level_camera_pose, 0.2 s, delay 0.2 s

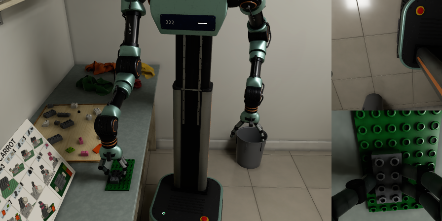R -221 852 1006, 4 100 0, 100 -4 -4, 26, tips 0 -21 144, 12 23 146, -12 23 146. L 392 894 1329, 0 100 0, -98 0 21, 126, tips 0 75 145, 12 -74 147, -12 -74 147. Base. Camera 1681, -1 49 87, 100 2 0
R445713501504600500600496496026t500500500i500500500m500500500 L598723582500600500402500521126t500500500i500500500m500500500 B500500500

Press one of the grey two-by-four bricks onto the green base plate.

R445713501504600500600496496040t500489500i500510500m500510500 L598724582500600500402500521126
